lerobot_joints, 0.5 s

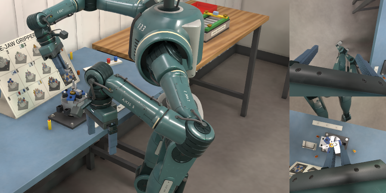R joints 96 22 -96 83 -62 95 -111, 425 -61 230, -40 6 -91, 15 99 0, 15. L joints -44 66 64 135 90 -115 61, 231 420 238, -1 -1 -100, 58 -82 0, 110. Torso joints 483. Base. Camera 128 1432 945, -2 -87 -48, -100 0 3
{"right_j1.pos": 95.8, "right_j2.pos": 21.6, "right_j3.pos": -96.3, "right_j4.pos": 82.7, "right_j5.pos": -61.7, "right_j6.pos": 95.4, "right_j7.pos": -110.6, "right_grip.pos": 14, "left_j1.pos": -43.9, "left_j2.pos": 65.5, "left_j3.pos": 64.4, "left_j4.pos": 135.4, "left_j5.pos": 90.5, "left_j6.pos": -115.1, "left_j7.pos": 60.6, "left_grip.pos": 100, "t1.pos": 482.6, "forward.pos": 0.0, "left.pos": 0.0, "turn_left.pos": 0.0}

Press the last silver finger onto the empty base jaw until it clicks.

{"right_j1.pos": 89.7, "right_j2.pos": 16.1, "right_j3.pos": -100.1, "right_j4.pos": 79.1, "right_j5.pos": -73.6, "right_j6.pos": 98.4, "right_j7.pos": -140.5, "right_grip.pos": 7, "left_j1.pos": -43.9, "left_j2.pos": 65.5, "left_j3.pos": 64.4, "left_j4.pos": 135.5, "left_j5.pos": 90.5, "left_j6.pos": -115.1, "left_j7.pos": 60.7, "left_grip.pos": 100, "t1.pos": 482.6, "forward.pos": -0.1, "left.pos": 0.0, "turn_left.pos": 0.0}
